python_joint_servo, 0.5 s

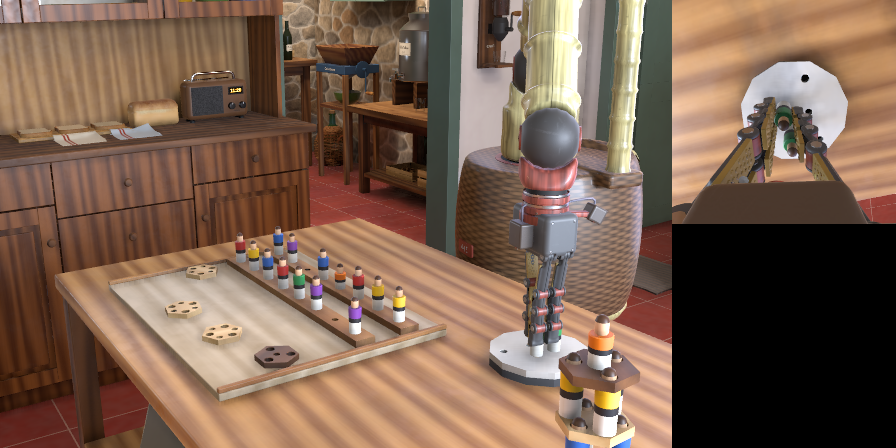R joints -58 32 31 76 0 40 59, 370 552 66, 1 0 -100, 0 -100 0, 18. Torso joints 268. Base. Camera 981 1478 537, -30 -91 -28, -95 32 -2
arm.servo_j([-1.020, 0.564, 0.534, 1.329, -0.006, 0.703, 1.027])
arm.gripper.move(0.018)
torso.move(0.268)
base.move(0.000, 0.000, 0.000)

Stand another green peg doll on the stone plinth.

arm.servo_j([-1.019, 0.570, 0.533, 1.324, -0.005, 0.706, 1.025])
arm.gripper.move(0.028)
